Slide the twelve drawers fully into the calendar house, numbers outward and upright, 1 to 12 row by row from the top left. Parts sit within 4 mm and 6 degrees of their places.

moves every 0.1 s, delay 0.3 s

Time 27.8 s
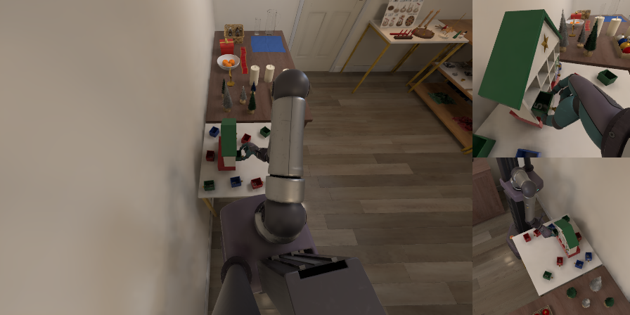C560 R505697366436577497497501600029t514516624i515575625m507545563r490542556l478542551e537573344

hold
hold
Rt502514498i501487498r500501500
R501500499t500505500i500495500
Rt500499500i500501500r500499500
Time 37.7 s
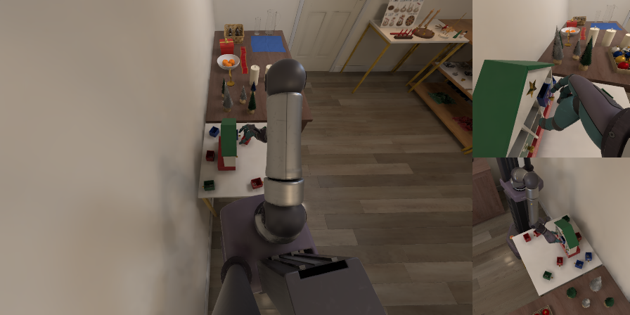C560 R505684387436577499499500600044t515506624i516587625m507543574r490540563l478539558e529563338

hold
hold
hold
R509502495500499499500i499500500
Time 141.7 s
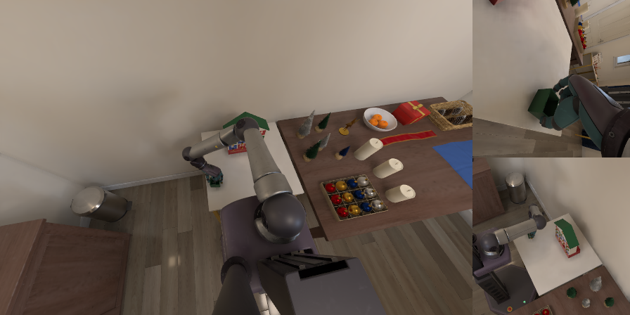C560 R467724336501591458600500501038t515510624i515582625m507545563r490543556l478542551e510625352

R501483498507490501500i500502500m500499508r500498507l501498505
R500490497512482502500t500501500m500500506r500499504
R501492496516476503500r500501503l500500502
R502492496519472504500m500501502r500500502l500500502
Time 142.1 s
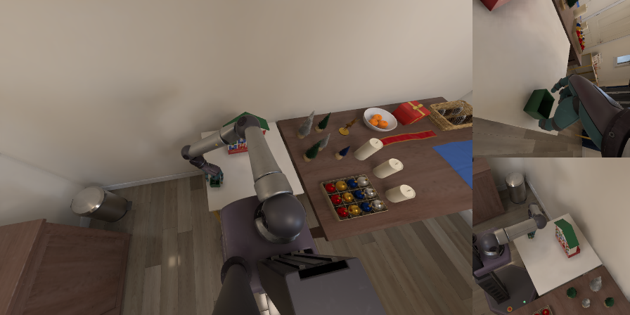C560 R467720336501591458600500502046t515505624i515587625m507544566r490542558l478540553e511621352

R503492496520470506500r500500502l501499502
R505492496520469508500m500500501l501499503
R506493495520469510500r500500501e492476496
R508494495519468512500r500499501
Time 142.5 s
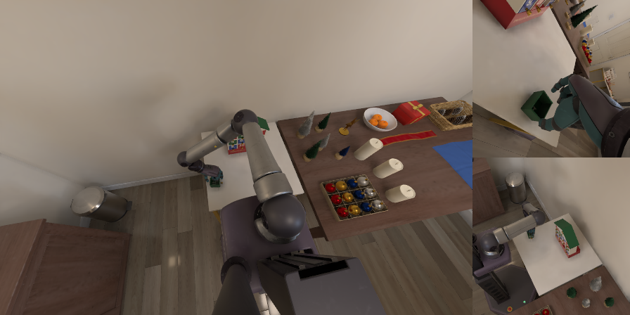C560 R468717336506596474597500525046t515505624i515588625m507543573r490542563l478540557e508614352

R509496496517468514500
R510498497516468515500r500499501
R511500497515469516500
R511501498513469518500e506494500
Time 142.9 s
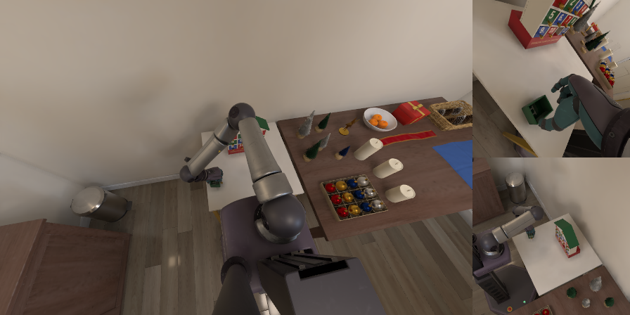C560 R469715336503600495585500553046t515505624i515588625m507543574r490541565l479539559e505605350

R511503498511468519500e512500503
R510505499510468520500e519506507
R508506498508468521500
R506506499506469521500
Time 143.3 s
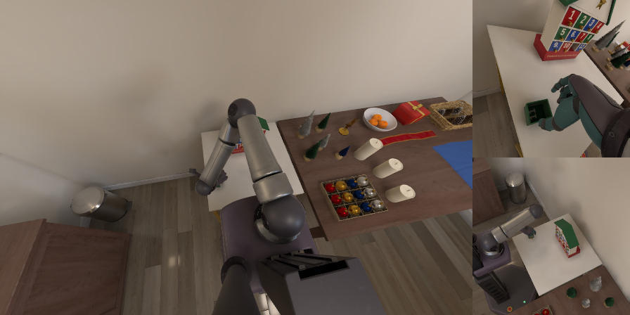C560 R471715336483598513557500582046t515505624i515588625m507543574r490540566l479539560e505601350

R505506499504470520500
R504505499503474518500
R504505499502479515500
R503503499501486510500
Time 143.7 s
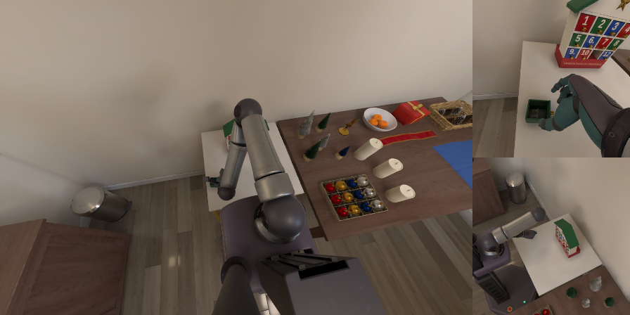C560 R473716336460591512530500595046t515505624i515588625m507543574r490540566l479539560e511603352

hold
hold
hold
hold
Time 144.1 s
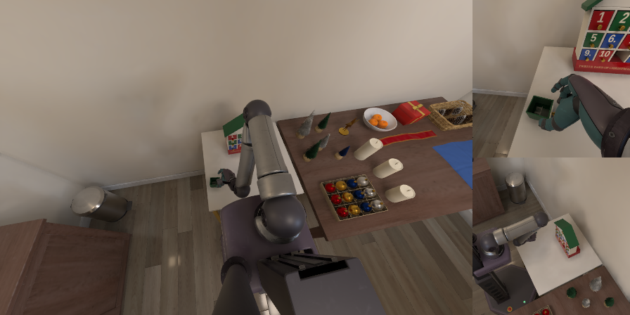C560 R473718336441581500501500600046t515505624i515588625m507543574r490540566l479539560e519606354

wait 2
R500505499500501500500t500505500i500495500
R500511498
R500517497i500495500
R500518497t500504500i500495500
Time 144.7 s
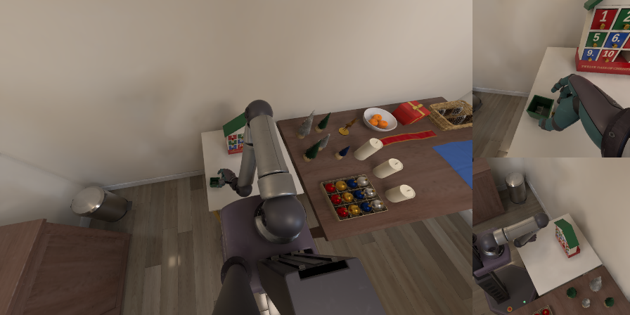C560 R473718336440580499498500600046t515505624i515588625m507543574r490540566l479539560e520606354

R501514498t500504500i500495500
R501509499t500504500i500495500
R501505500t500503500i500495500
Rt500503500i500495500
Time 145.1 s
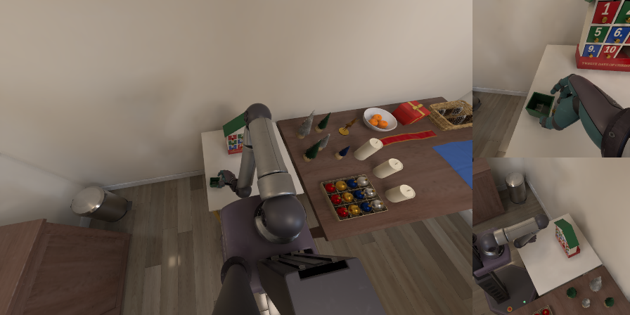C560 R473723335440580499499500600038t515510624i515582625m507543574r490540566l479539560e519611354

Rt500499500i500498500
Rt500506499i501494499m500500499r500500499l500501499
Rt501513498i502488498m500500497r500500497l500500498
R501498499500501500500t501518497i502484497l501500497
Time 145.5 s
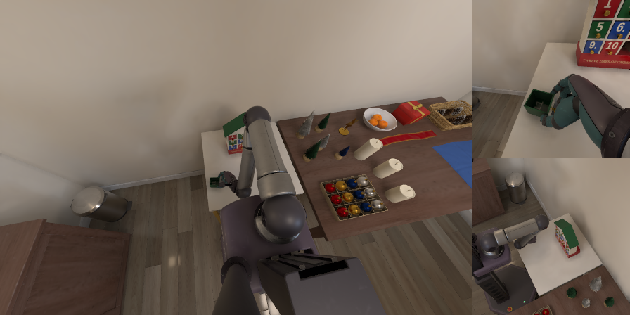C560 R473725335440580499499500600031t515514624i515577625m507543574r490540566l479539560e519613354

R506492502500506501500m500500497r500500497l501500497
R513484506500512501500t501518497i501482496m500500497r500500497
R526480513500520502500m500500497r500500497l500500498
R537479519500526503500m500500497r500500497l500500498
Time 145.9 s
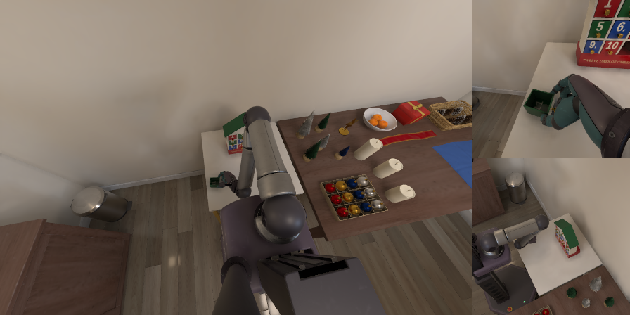C560 R473725335440580499499500600029t515515624i516575625m507543572r490540564l479539558e519613354

R546481525501530504500
R551484529501531504500m500500497r500501497l500501498
R554486532502532504500
R554488533502532503500m500500497l500501498
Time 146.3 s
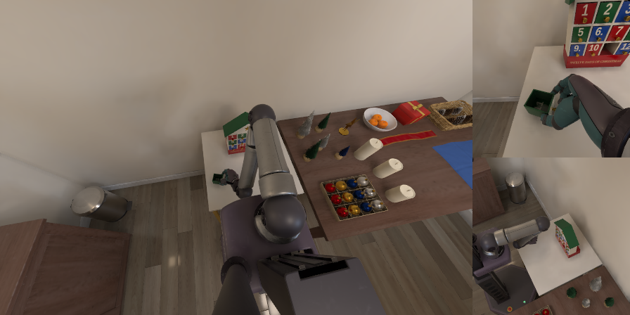C560 R479720339439579510517500599029t515516624i514575625m507544568r490540560l479539555e525611355

R554490534502532503500
R553491534502532503500m500501498r499501499l500501499
R552492536503532503500
R550493537503532503500
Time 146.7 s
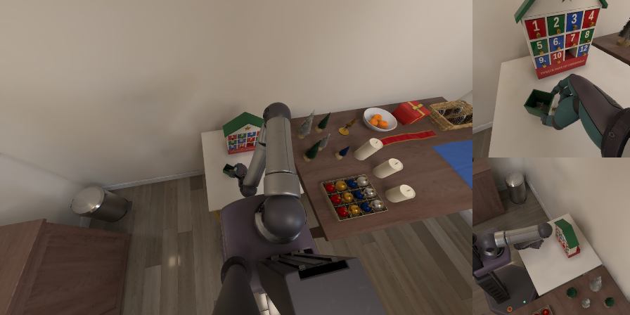C560 R496715350443576532550501587029t515516624i514575625m507544565r490541558l479540552e539609354

R547494538503532502500r500501499l500501499
R542495537503531502500
R532496535503528502500
R522497530502523501500
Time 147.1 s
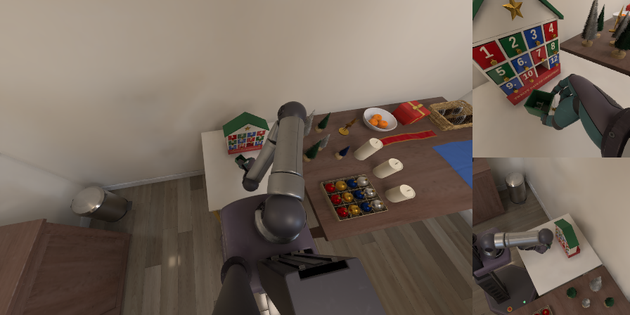C560 R513713362456573552577501564029t515516624i514575625m507545563r490541557l478541551e551606352

R512498520501515501500
R506498510
hold
hold
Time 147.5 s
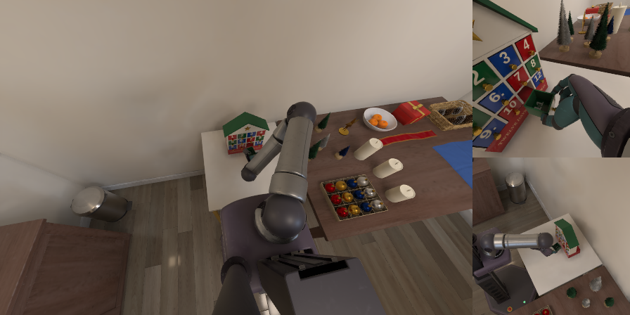C560 R525711374473571566593501537029t515516624i514575625m507545563r490542556l478542551e558605350

hold
R499500504501500499500
R499500508502499499500
R500501510
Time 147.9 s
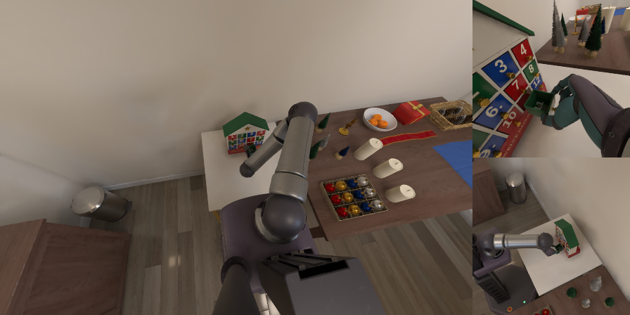C560 R527711377478570567595501530029t515516624i514575625m507545563r490542556l478542551e558605350

R501502510t500518498i503482497r500501500
R500501510498502499500
R496498511495505498500
R491494516493508497500
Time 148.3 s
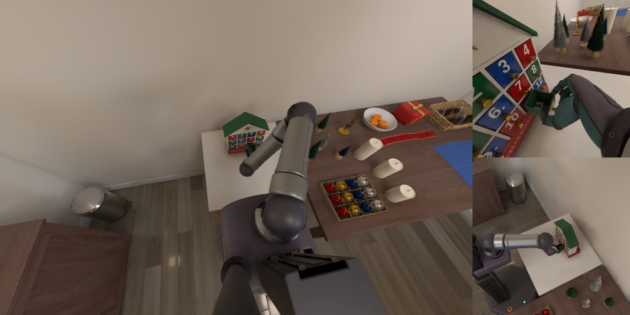C560 R527711380478570568595500531029t515516624i514575625m507545563r490542556l478542551e558605350

R489493520491509497500
R489494523492508497500
R491496522494506498500
R494497516
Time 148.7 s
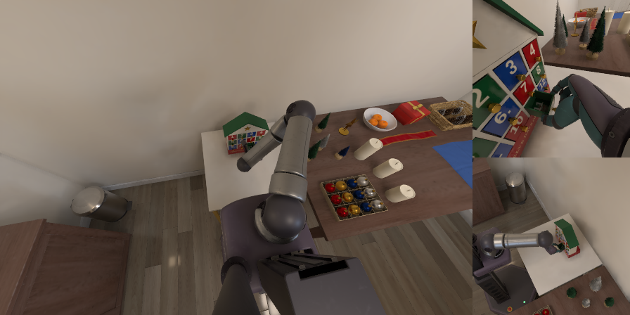C560 R526711383482573566596500527030t514515624i515574625m507545563r490543556l478542551e556603350

hold
hold
Rt503518497
hold
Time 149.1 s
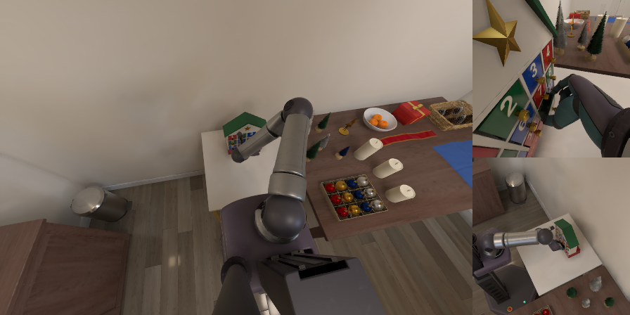C560 R523710390489578562598499519029t514516625i515575626m507545563r490543556l478542551e553601351

hold
R501500499t500509499i501491499
R501501499t499500500i500500501
Rt499498500i500502500
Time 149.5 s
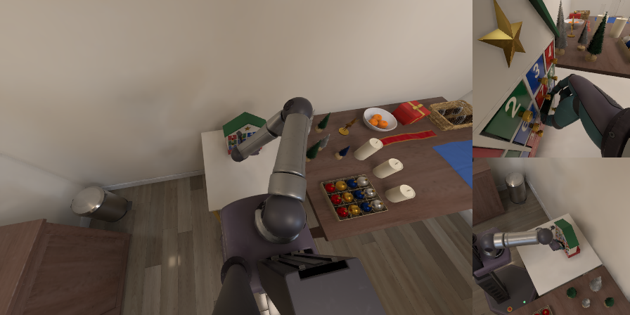C560 R523710391489578562598499519029t515515625i515575626m507545563r490543556l478542551e553601351

R501500498t499496500i500503500
R500500490501501501500t500490500i500510499m500499503r500499502l500499501
R498499483i500511499m500499506r500497503l501497503
R491500479502501501500t501496500i500507500m500500506r500498506l500499504
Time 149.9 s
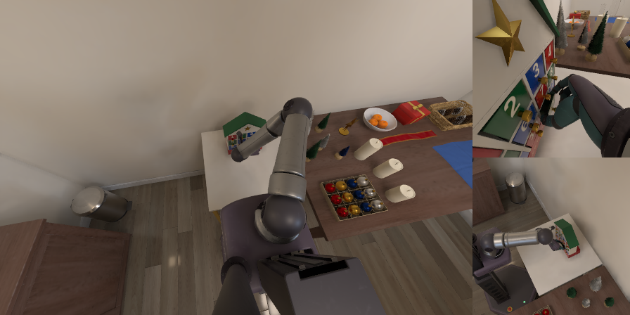C560 R523710391489578562598499519033t514514625i515577626m507545563r490543556l478542551e553601351

R484499481m500500506r500499504l500499503e492511503
R480500488i500499500m500500505r500500503l501499506e489510504
R482499497m500500504r500500502
R486499510r500500502
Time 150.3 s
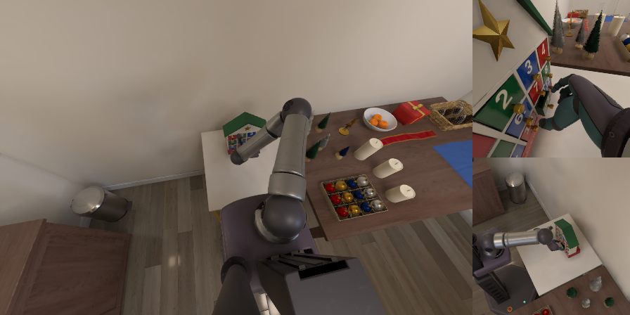C560 R522710386489577563598500519045t515506625i515588626m507544569r490540561l478540554e552602351

R492499519500500501500r500500502
R496500518r500500502
Rr500500502
R500499504
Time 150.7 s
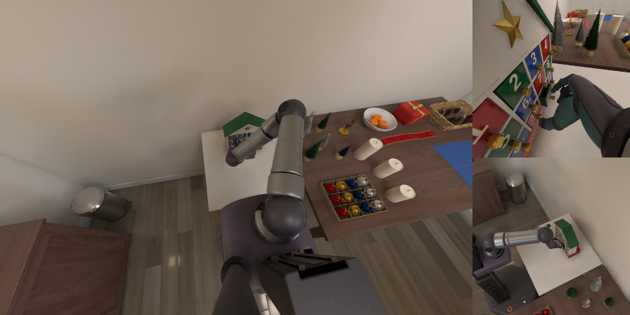C560 R516710386489577563598499518044t515506625i515587625m507544574r490540564l479539559e549604352

hold
hold
hold
R503497486t500496500i500505500
